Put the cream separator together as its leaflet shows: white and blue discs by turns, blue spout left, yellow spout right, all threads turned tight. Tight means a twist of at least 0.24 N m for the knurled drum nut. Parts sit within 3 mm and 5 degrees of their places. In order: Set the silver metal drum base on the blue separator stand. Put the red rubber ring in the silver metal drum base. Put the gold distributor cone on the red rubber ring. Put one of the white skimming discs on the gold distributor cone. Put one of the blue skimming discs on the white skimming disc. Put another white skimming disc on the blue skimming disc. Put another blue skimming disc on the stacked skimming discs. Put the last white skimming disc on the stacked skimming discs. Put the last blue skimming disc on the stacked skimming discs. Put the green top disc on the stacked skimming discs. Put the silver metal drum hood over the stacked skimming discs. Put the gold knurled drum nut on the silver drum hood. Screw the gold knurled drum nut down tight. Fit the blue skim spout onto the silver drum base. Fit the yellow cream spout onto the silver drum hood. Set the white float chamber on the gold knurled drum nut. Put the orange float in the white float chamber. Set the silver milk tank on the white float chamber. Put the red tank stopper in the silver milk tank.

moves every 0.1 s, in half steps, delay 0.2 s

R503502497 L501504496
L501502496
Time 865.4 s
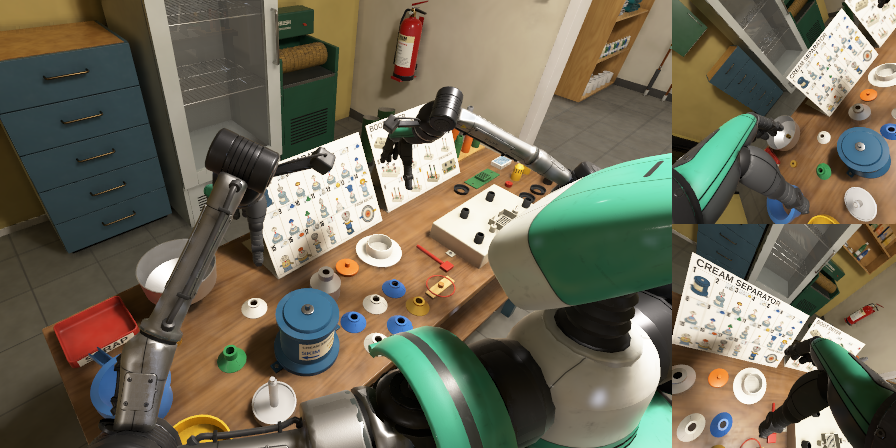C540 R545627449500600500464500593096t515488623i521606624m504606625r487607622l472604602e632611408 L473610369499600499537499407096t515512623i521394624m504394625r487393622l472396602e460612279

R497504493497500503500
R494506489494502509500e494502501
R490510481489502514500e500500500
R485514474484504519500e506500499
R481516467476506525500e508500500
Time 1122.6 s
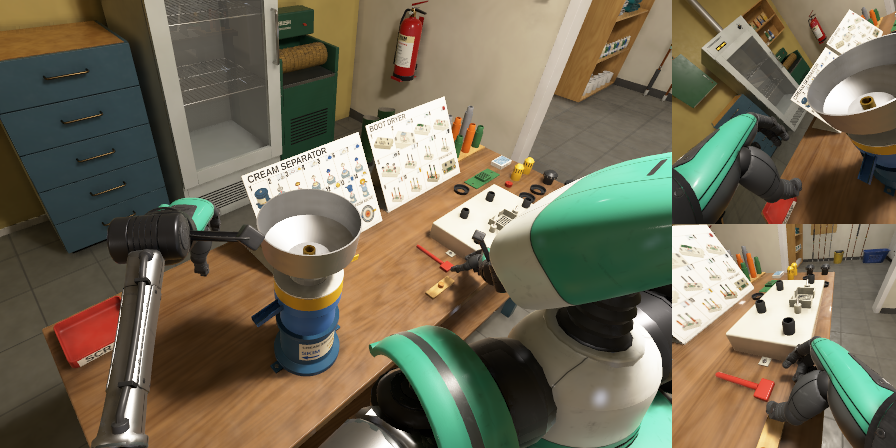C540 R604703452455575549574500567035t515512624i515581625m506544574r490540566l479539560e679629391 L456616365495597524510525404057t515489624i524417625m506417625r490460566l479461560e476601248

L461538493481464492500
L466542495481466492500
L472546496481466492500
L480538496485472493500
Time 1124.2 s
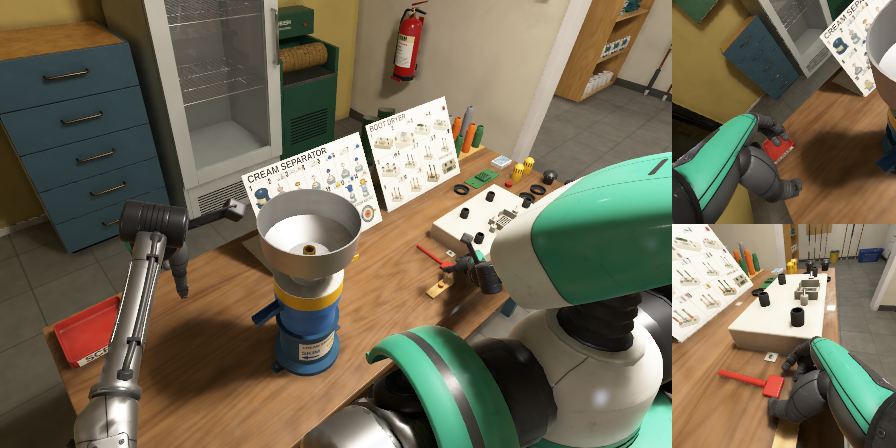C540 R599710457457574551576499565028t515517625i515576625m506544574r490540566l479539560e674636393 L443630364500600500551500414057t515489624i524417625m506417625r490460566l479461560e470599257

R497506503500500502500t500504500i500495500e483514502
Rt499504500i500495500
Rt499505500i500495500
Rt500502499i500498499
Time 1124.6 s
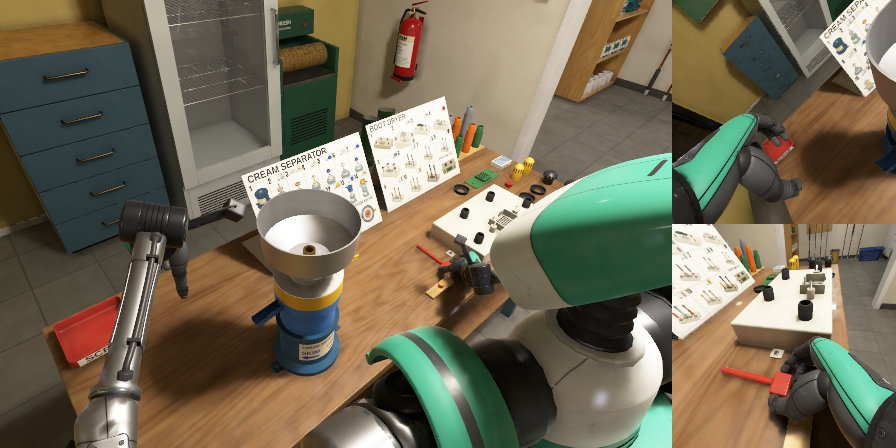C540 R597712459457574551576500565021t516521625i515571626m506544574r490540566l479539560e671640393 L443630363500600500551500414057t515489624i524417625m506417625r490460566l479461560e470599257

Rt500506499i500494499m500500499r500501499l500500499
Rt500510498i501489498m500500497r500500497l501500497
Rt500512497i501488497
R501504496i501487497m500500497r500500497l501501497
R501500496t500512498m500500497r500500497l501500497
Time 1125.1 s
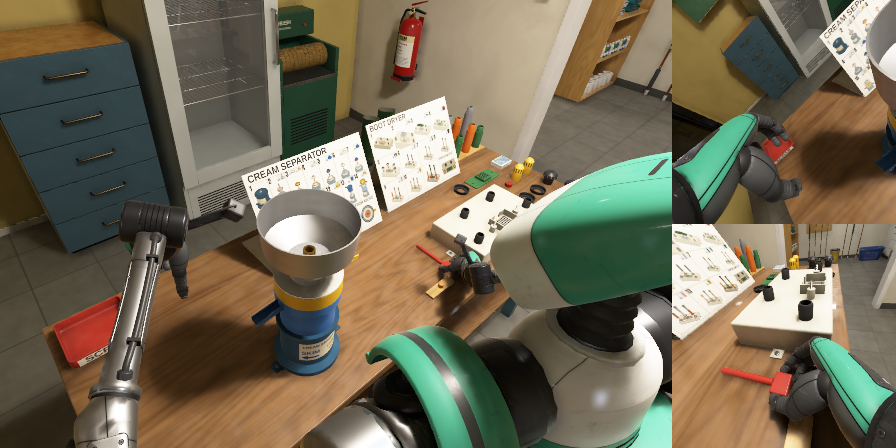C540 R597712459457574551576500564019t516523624i515570626m506544573r490540565l479539559e671640393 L443630363500600500551500414057t515489624i524417625m506417625r490460566l479461560e470599257

R501490496m500500497r500500497e494508501
R500468498498496498500t501512498m500500497r500500497l500500498e505502497
R500446498497490495500t501509498i501492498m500500497r500501497l500500498
R498428498493478492500t501505499i501494499m500500497l500501498
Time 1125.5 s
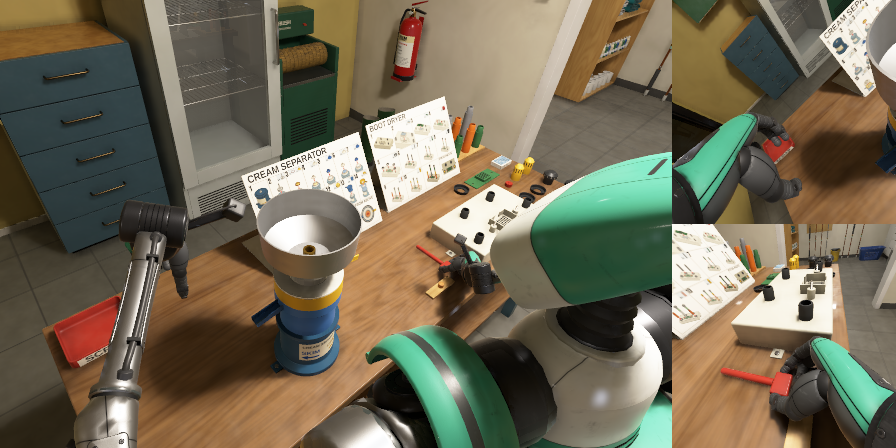C540 R597712459457574551576500565018t515523624i515569625m506544569r490540561l479539555e672641392 L443630364500600500551500414057t515489624i524417625m506417625r490460566l479461560e470599257

R495422495490468490500r500501499
R489420493489464487500i501494499r500502500l500501500
R486422491489462487500t500506499
R480424487491462486500t500507499m500500501
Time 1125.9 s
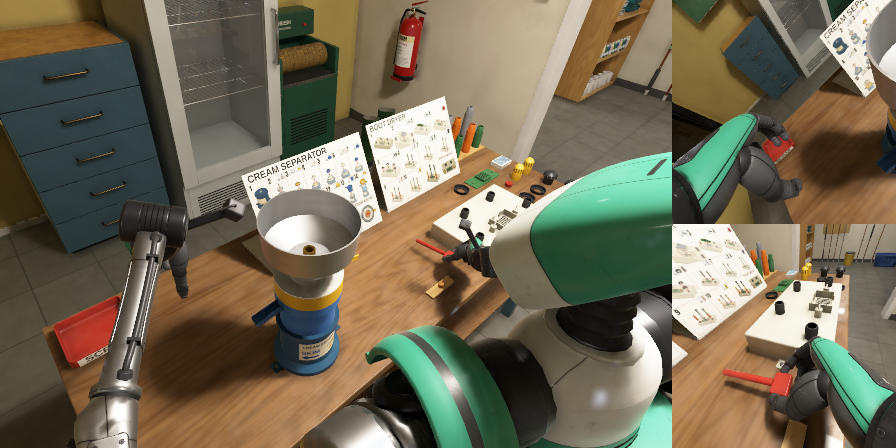C540 R596699459455579542567499574019t515523624i515570625m506544566r490541558l479540553e678635390 L443630364500600500551500414057t515489624i524417625m506417625r490460566l479461560e470599257

R479426485491462484500
R475426484493462484500t500506499e493468513
R473426482493462484500
R470428479495462485500
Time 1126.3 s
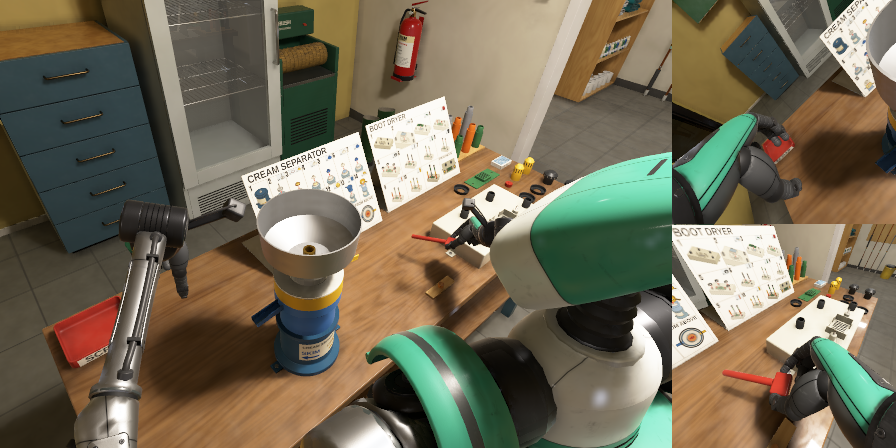C540 R593684456455586524546500589019t515523624i515570625m506544566r490542559l479541553e682627389 L443630364500600500551500414057t515489624i524417625m506417625r490460566l479461560e470599257

R468430479496462483500
R466432478496464483500
R466432478498464481500
R464434476500462482500
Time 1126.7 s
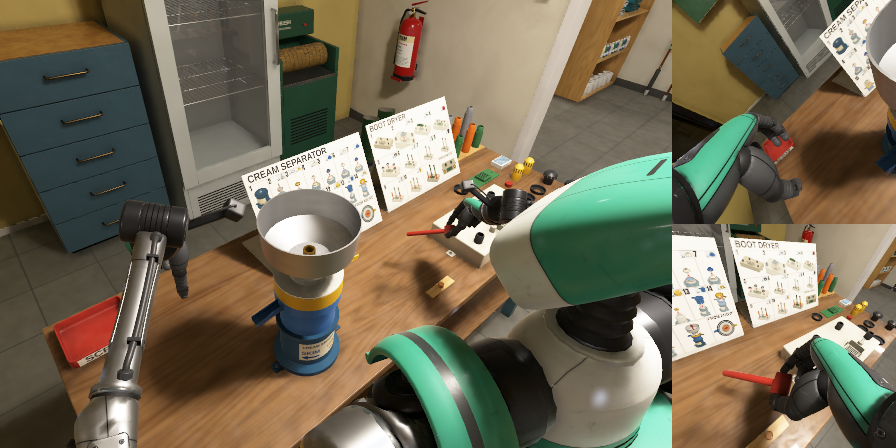C540 R587669452460591509521499598019t515523624i515570625m506544566r490542559l479541553e682621390 L443630364500600500551500414057t515489624i524417625m506417625r490460566l479461560e470599257

R463434473500462482500e461474530
R461434471500462484500
R461434471502464482500
R459436470504464482500
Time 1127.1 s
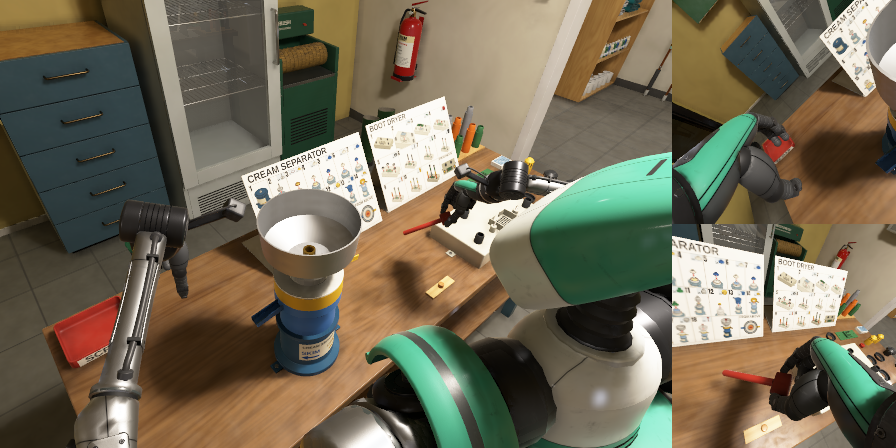C540 R580656447471596499496500600019t515523624i515570625m506544566r490542559l479541553e678616394 L443630364500600500551500414057t515489624i524417625m506417625r490460566l479461560e470599257

R457438470504462482500
R457440470505462485500
R458440468507462485500
R456440466507464485500e444466522
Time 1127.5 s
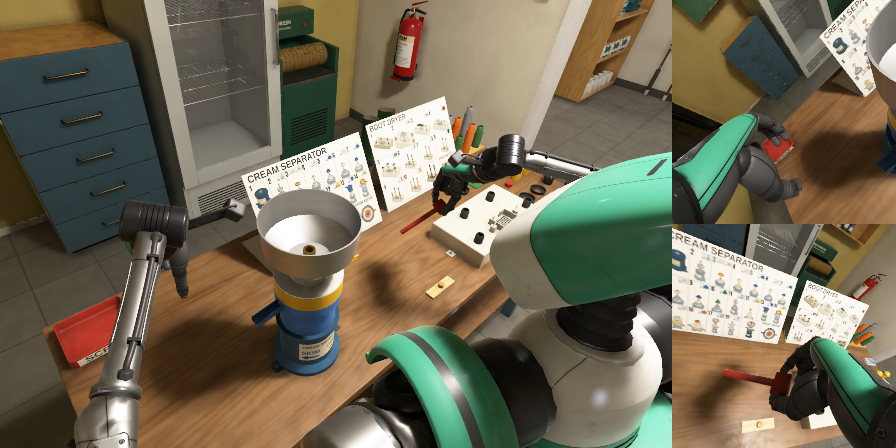C540 R572643442484599495470500596019t515523624i515570625m506544566r490542559l479541553e671611399 L443630364500600500551500414057t515489624i524417625m506417625r490460566l479461560e470599257

R456440466509464486500e438466521
R454440465509464486500e443470518
R455442463511462486500
R455444463511462486500
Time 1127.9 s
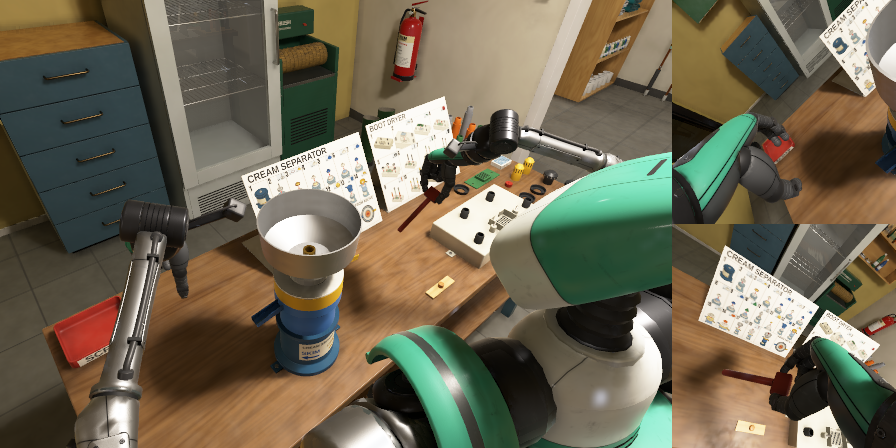C540 R563631436496600498447500585019t515523624i515570625m506544566r490542559l479541553e662604402 L443630364500600500551500414057t515489624i524417625m506417625r490460566l479461560e470599257

R455444463513464489500
R455444463513464489500
R455446461514464491500
R454446459516462491500
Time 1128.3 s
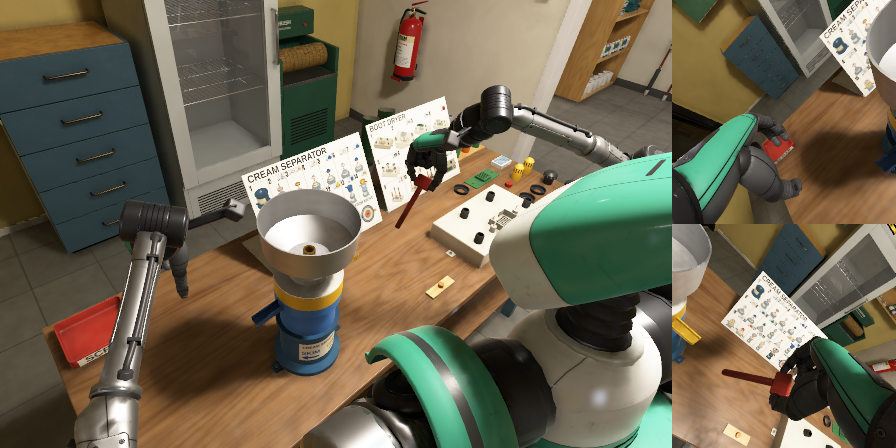C540 R554619430506600506427500568019t515523624i515570625m506544566r490542559l479541553e652598404 L443630364500600500551500414057t515489624i524417625m506417625r490460566l479461560e470599257

R454448459516462491500
R454448459516464493500e446474496
R453448461516464493500t501507499i500493499e448472493
R454450459517464496500t502508498i501492498m500500499
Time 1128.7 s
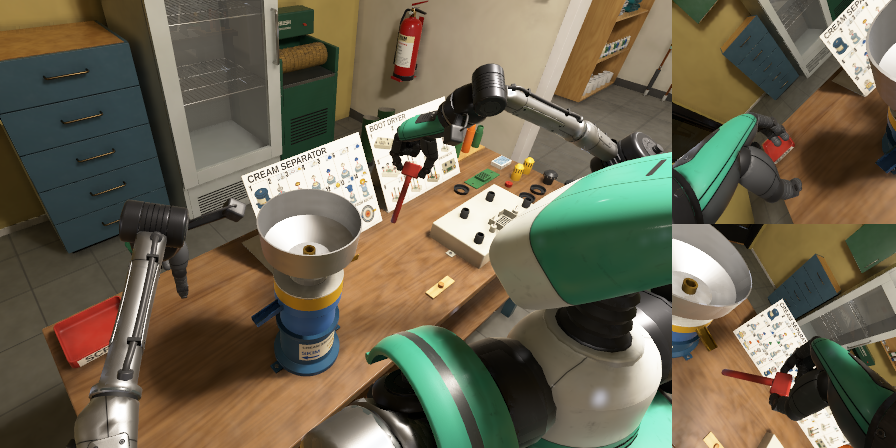C540 R545608423510598518412500547019t515523624i515570625m506544566r490542559l479541553e642592404 L443630364500600500551500414057t515489624i524417625m506417625r490460566l479461560e470599257

R454450459517462496500t501507499i501493499
R454454457517464498500t500508498i501492498r499500499
R452454459517464498500t500509498i501491498m500501499l500501499
R452456457518464500500t500511498i501489498m500501498r500501498
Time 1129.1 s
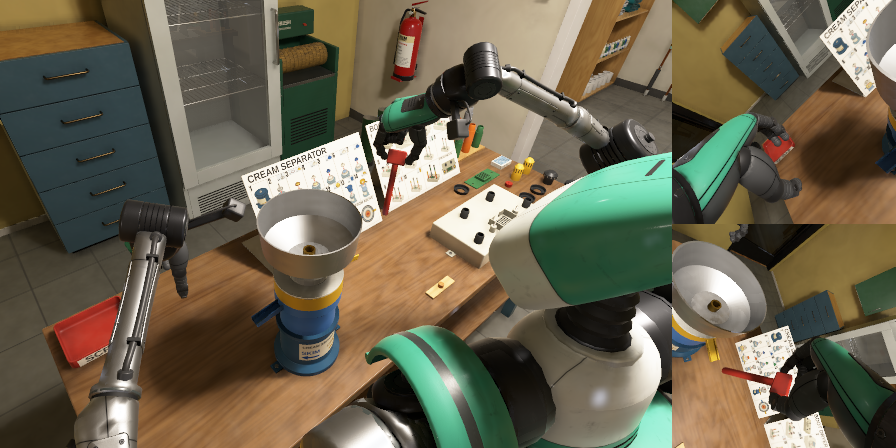C540 R535598416508595532403500523019t516523624i515569625m506544566r490542559l479541553e633585402 L443630364500600500551500414057t515489624i524417625m506417625r490460566l479461560e470599257

R452456457518462502500t501512498i502489498r500501498l500501498
R452458457518462502500i502488497e458484485
R450460456518462502500m500500499e461484483
R448462456518464504500e456490484
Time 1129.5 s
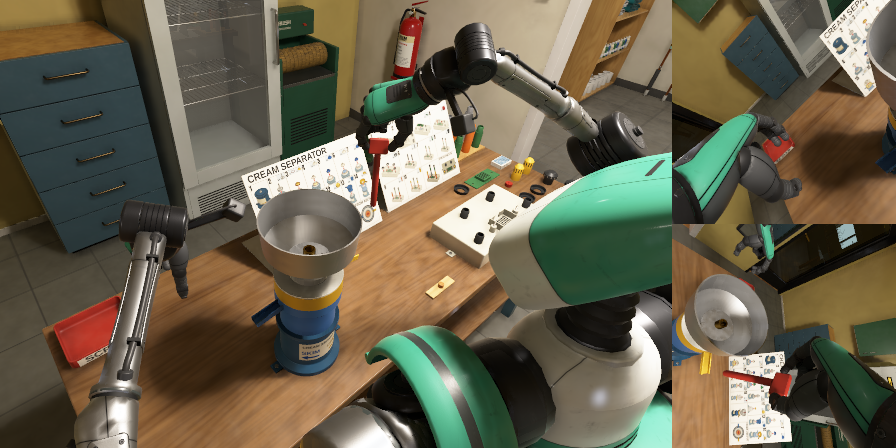C540 R525588408499590544400500498019t516523624i515569626m506545564r490543557l478542552e624582400 L443630364500600500551500414057t515489624i524417625m506417625r490460566l479461560e470599257

R449466454517464506500e456500488
R447472453517462508500e457502489
R447478453517462508500e457510490
R447492453516464510500e458516495
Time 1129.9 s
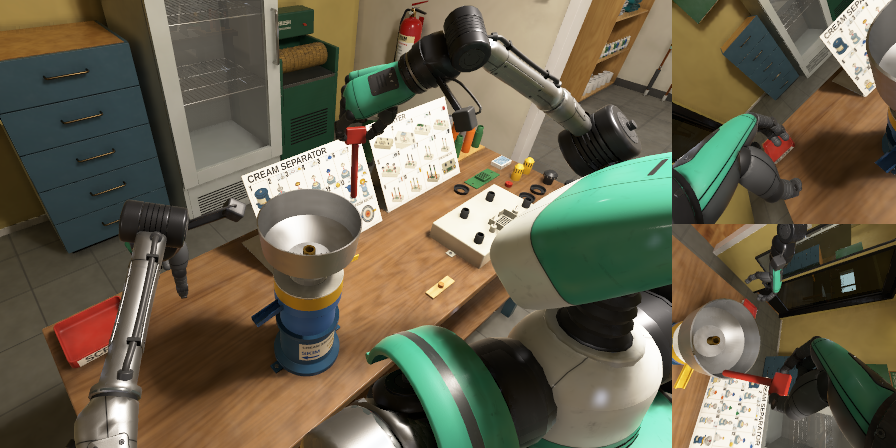C540 R514580400485584553404500472019t516523624i515569625m506545563r490543556l478542551e616577396 L443630363500600500551500414057t515489624i524417625m506417625r490460566l479461560e470599257

R446508455516464510500
R459534464516462512500
R475562476512464511500
R492590488508476508500
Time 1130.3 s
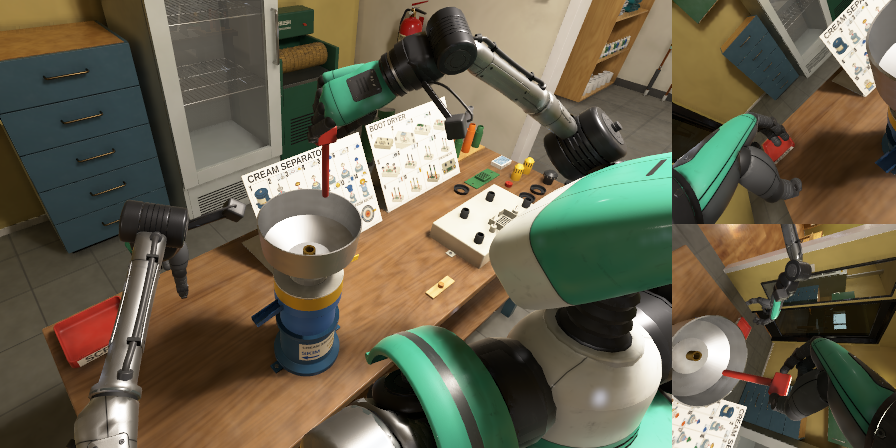C540 R502577392467576556414500449019t516523624i515569625m506545563r490543556l478542551e609578394 L443630364500600500551500414057t515489624i524417625m506417625r490460566l479461560e470599257

R499604496t500511498i501490498
R503598497t500507499i501494499e515554526
R503582495i500495499m500500501r500500501l501499501e512544519
R503548495m500500502r500499502l501499502e506530511
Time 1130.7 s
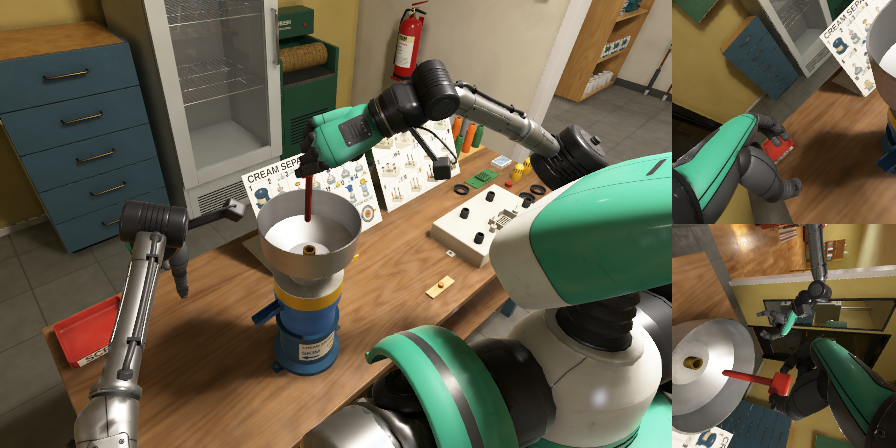C540 R497592389453570554424500435019t516523624i515569625m506545563r490543556l478542551e611590400 L443630364500600500551500414057t515489624i524417625m506417625r490460566l479461560e470599257

R503520497t500506499m500499503e499520506
Rt500506499i501493499e496508501
hold
hold
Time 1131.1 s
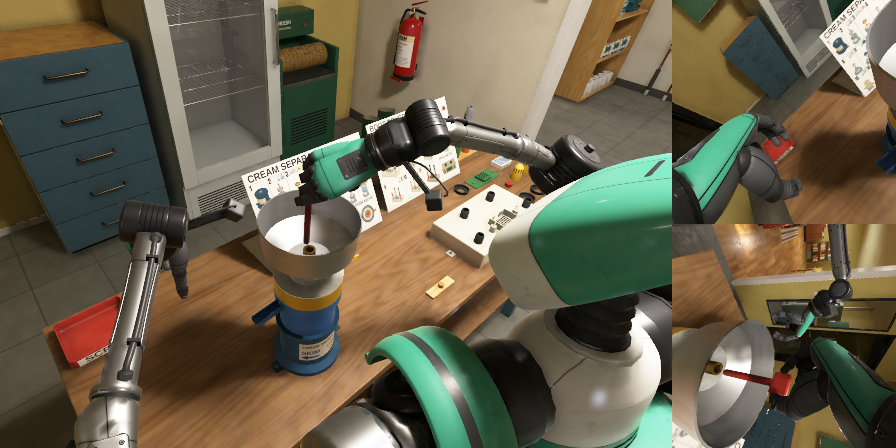C540 R497603389453570554424500435019t516523625i515570625m506544565r490542558l479541553e613594402 L443630364500600500551500414057t515489624i524417625m506417625r490460566l479461560e470599257

hold
R503504495497500497500
R506506491495500495500
R506508491
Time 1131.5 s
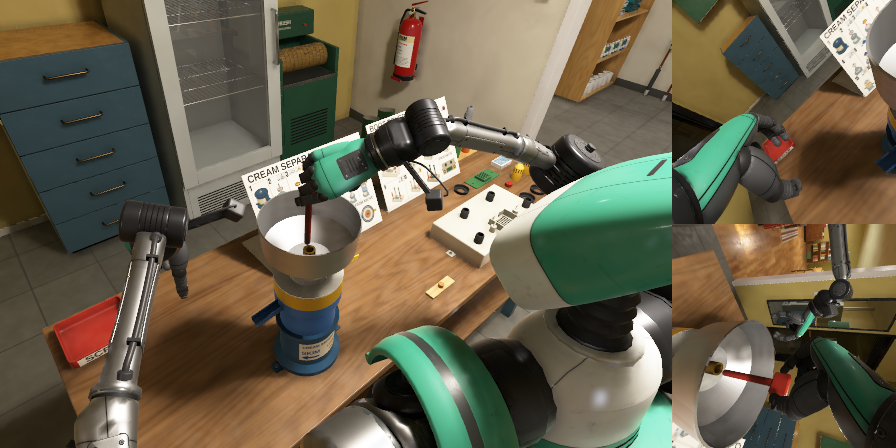C540 R497603389454570554424500435019t516523625i515569626m506544566r490542558l479541553e613594402 L443630363500600500551500414057t515489624i524417625m506417625r490460566l479461560e470599257

R503508495
R503512497
R503516497
R501522496
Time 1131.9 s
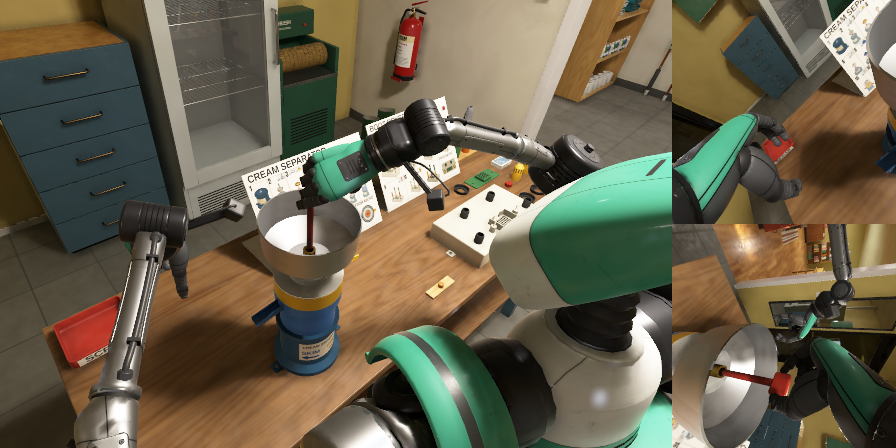C540 R498605388455573552424500435019t516523625i515569626m506544566r490542558l479541553e613594402 L443630364500600500551500414057t515489624i524417625m506417625r490460566l479461560e470599257

R500526498
R501526496
R503522497
R503514497
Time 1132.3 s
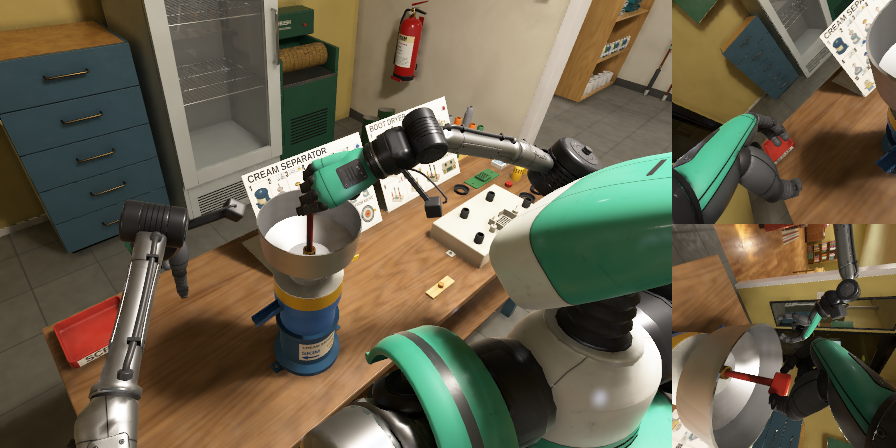C540 R498609388455573552424500435019t516523625i515569626m506544566r490542558l479541553e613596403 L443630364500600500551500414057t515489624i524417625m506417625r490460566l479461560e470599257

hold
hold
Rt500504499i501495499m500500501r500500501l500500501
Rt500501500i500498500m500500501
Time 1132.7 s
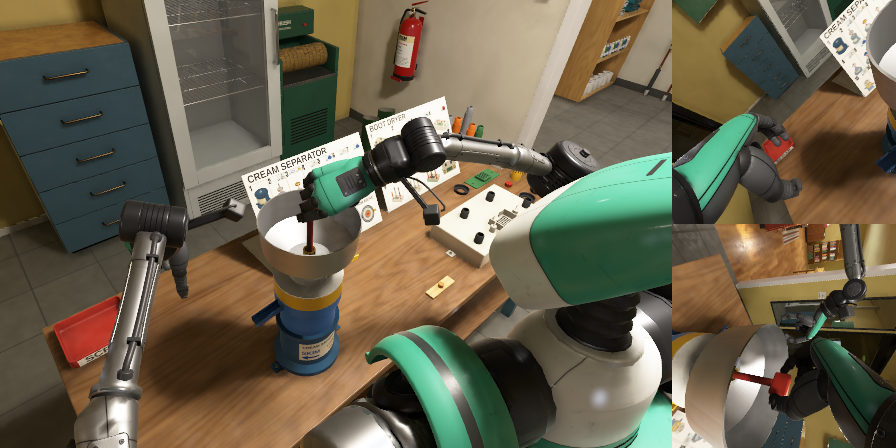C540 R498611388455573552424500435019t516523625i515569626m506544566r490542558l479541553e613598403 L443630364500600500551500414057t515489624i524417625m506417625r490460566l479461560e470599257

R500500498t500499500i500501500m500500499r500500499l500500499
Rt500499500i500502500m500500499r500500499l500500499
Rt500498500i500502500
Rt500498500i500502500
Rt500495500i500506500m500500502r500500501l501500501
Rt500493500i500509500m500500505r500499504l500500503
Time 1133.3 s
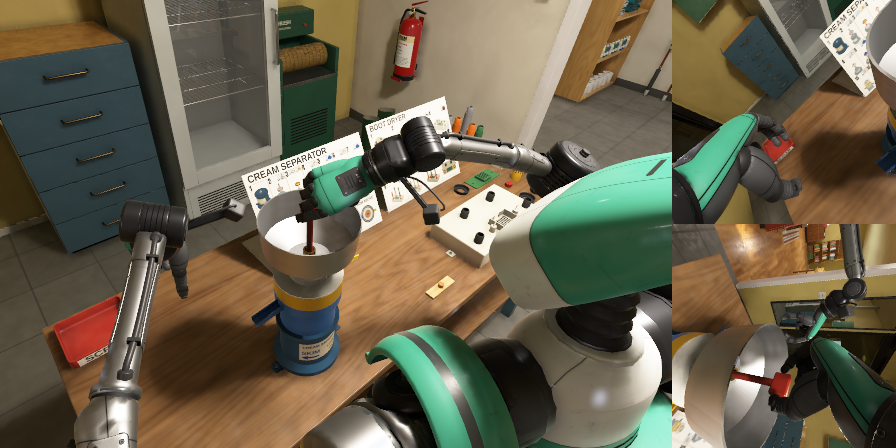C540 R498611388455573552424500435022t515521625i515572626m507544566r490542558l478541553e613598403 L443630364500600500551500414057t515489624i524417625m506417625r490460566l479461560e470599257

Ri500507500m500500506r500499505
Rm500500505r500499505l500500503
Rm500500503r500499503
Rm500500502r500500502l500500502
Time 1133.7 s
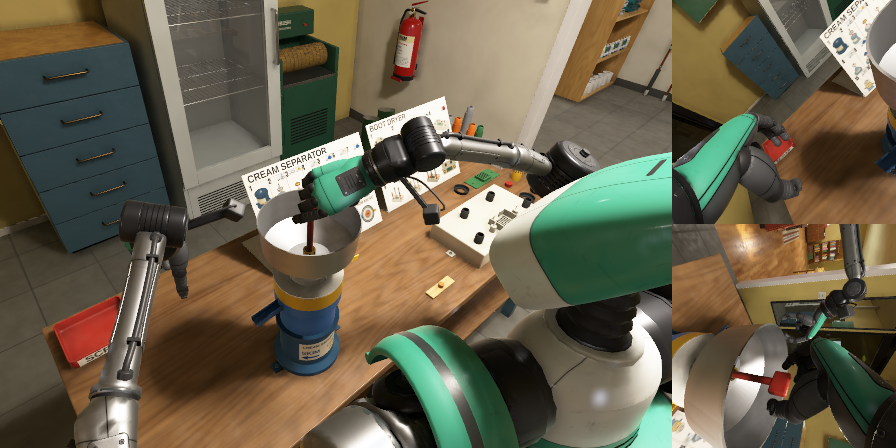C540 R498611388455573552424500435032t515514625i515580626m507543570r490541562l478541555e613598403 L443630364500600500551500414057t515489624i524417625m506417625r490460566l479461560e470599257

Rr500500502
hold
Rm500500501l501498502
hold
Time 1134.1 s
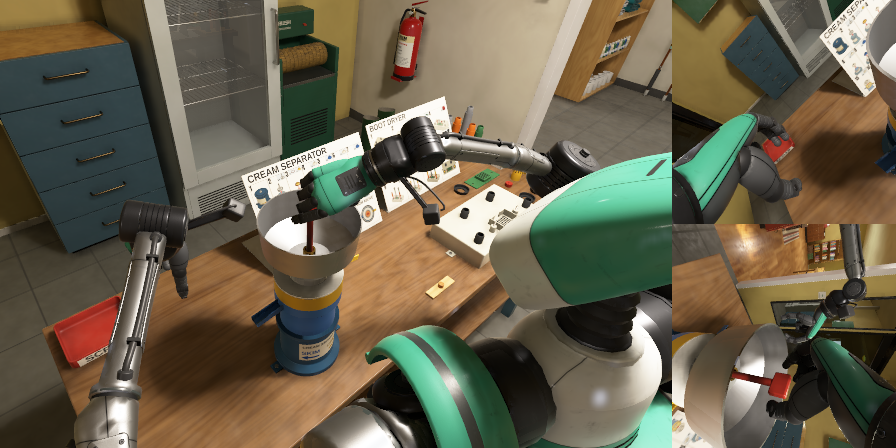C540 R498611388455573552424500435034t515513625i515581626m506543574r490540565l478541558e613598403 L443630364500600500551500414057t515489624i524417625m506417625r490460566l479461560e470599257

Rl500499501
hold
R503500495
R511488488l501500500
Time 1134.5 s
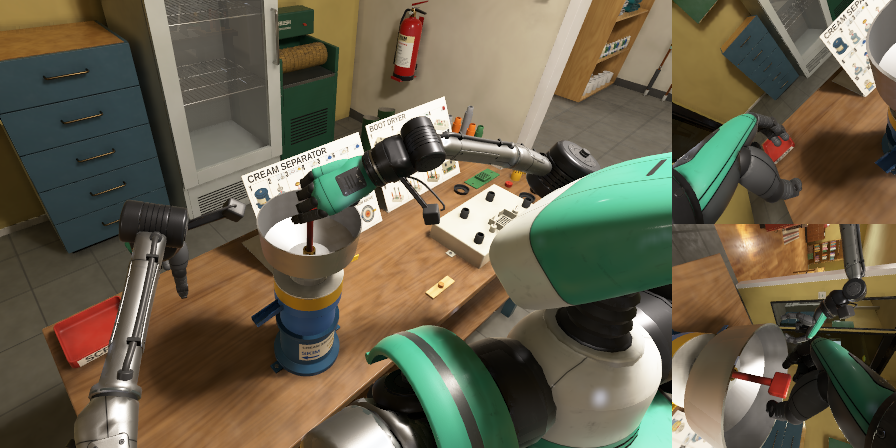C540 R498611388455573552424500435034t515513625i515581626m506543574r490540566l478539559e613598403 L443630364500600500551500414057t515489624i524417625m506417625r490460566l479461560e470599257

R519474480
R525460469
R532454468
R548448488
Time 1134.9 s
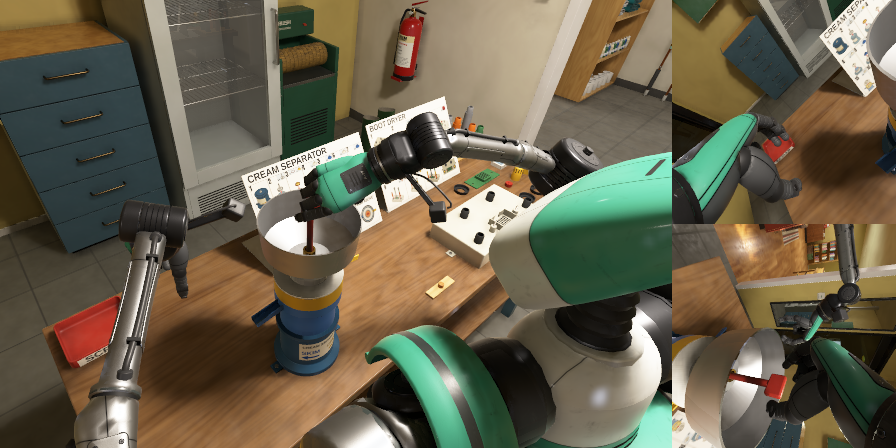C540 R500608386455573552424500435034t515513625i515581626m506543574r490540566l479539559e614596403 L443630364500600500551500414057t515489624i524417625m506417625r490460566l479461560e470599257

R564448514e549490511
R582460535
R593476543
R599492544
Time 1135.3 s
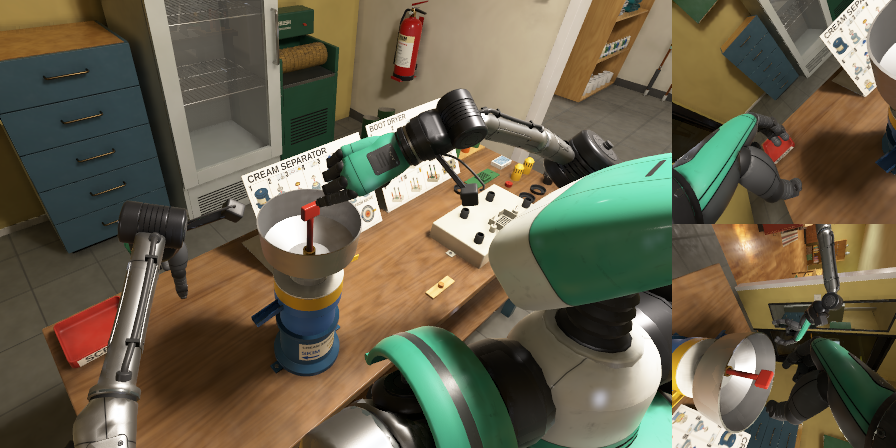C540 R510598385455572552424500435034t515513625i515581626m506543574r490540566l479539559e620592403 L443630363500600500551500414057t515489624i524417625m506417625r490460566l479461560e470599257

R599502543
R595512542e589540505
R588522538
R571534530
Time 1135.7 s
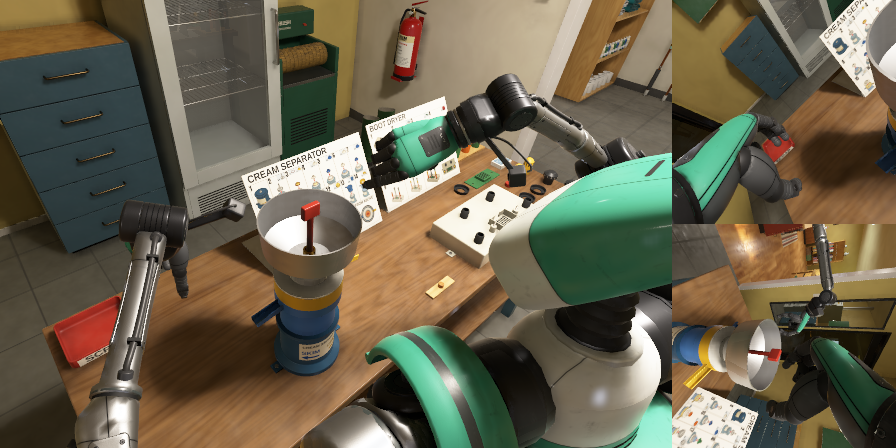C540 R530596394455572552424500435034t515513625i515581626m506543574r490540566l479539559e637596406 L443630364500600500551500414057t515489624i524417625m506417625r490460566l479461560e470599257

R551542521
R526530512
hold
R501504496
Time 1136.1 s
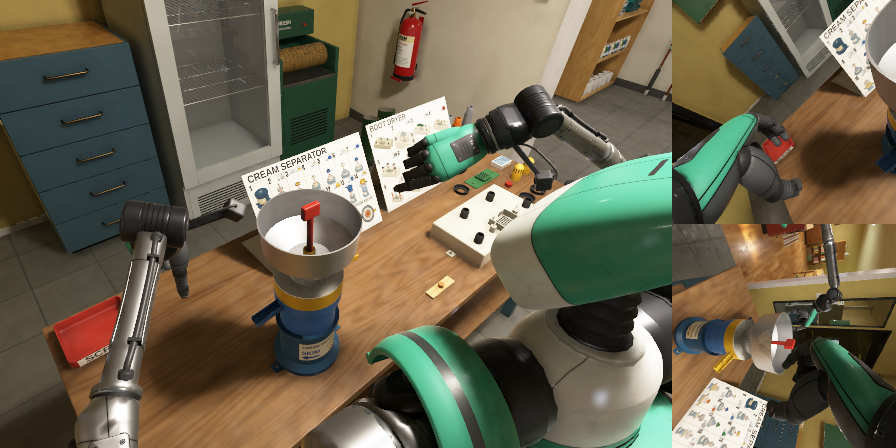C540 R543602400455572552424500435034t515513625i515581626m506543574r490540566l479539559e653603405 L443630364500600500551500414057t515489624i524417625m506417625r490460566l479461560e470599257

hold
hold
hold
hold
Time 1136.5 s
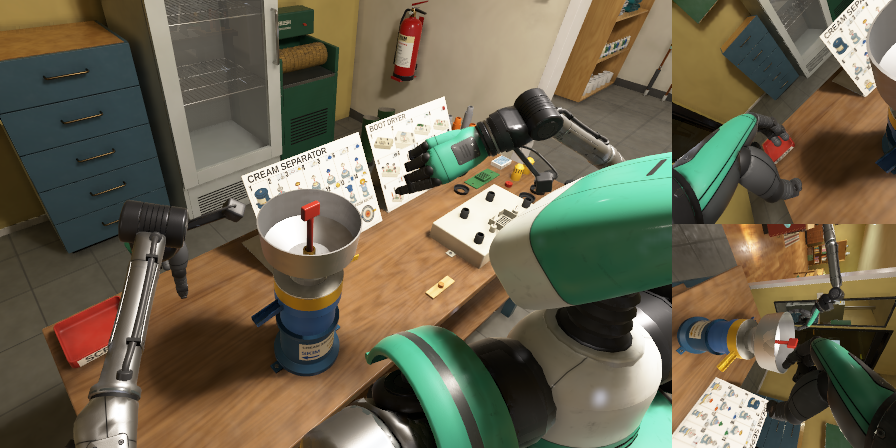C540 R543603400455573552424500435034t515513625i515581626m506543574r490540566l479539559e654604405 L443630363500600500551500414057t515489624i524417625m506417625r490460566l479461560e470599257

hold
hold
R501500496
hold
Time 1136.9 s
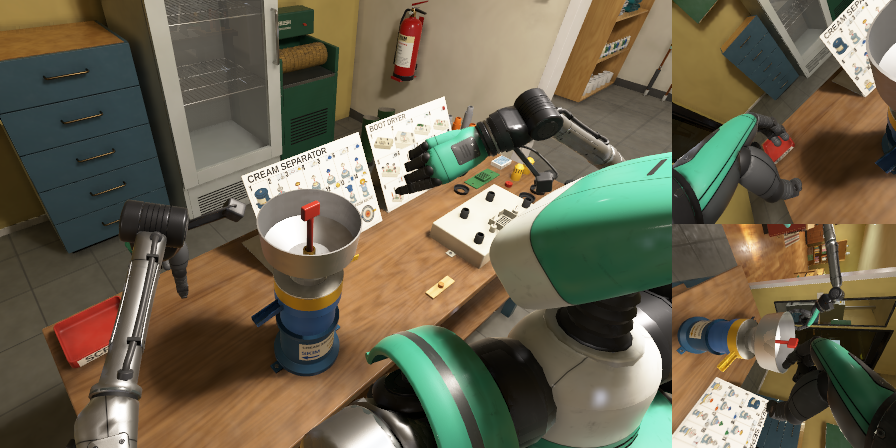C540 R543603400455573552424500435034t515513625i515581626m506543574r490540566l479539559e654604405 L443630364500600500551500414057t515489624i524417625m506417625r490460566l479461560e470599257

hold
hold
hold
hold
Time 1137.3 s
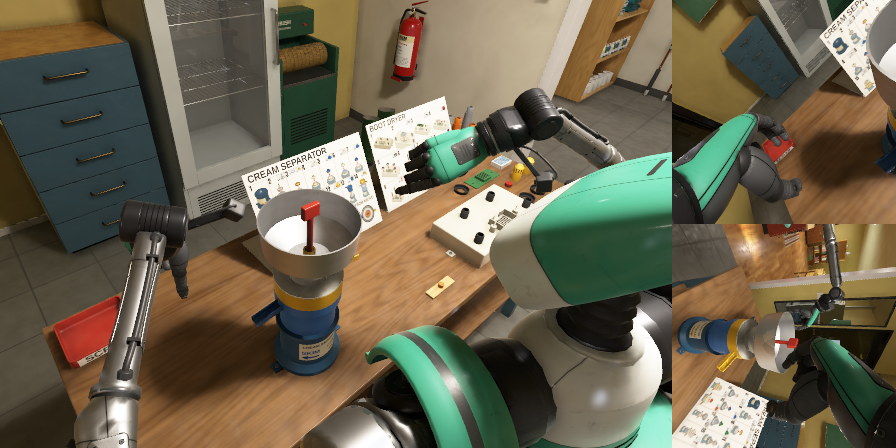C540 R543603400455573552424500435034t515513625i515581626m506543574r490540566l479539559e654604405 L443630364500600500551500414057t515489624i524417625m506417625r490460566l479461560e470599257

done
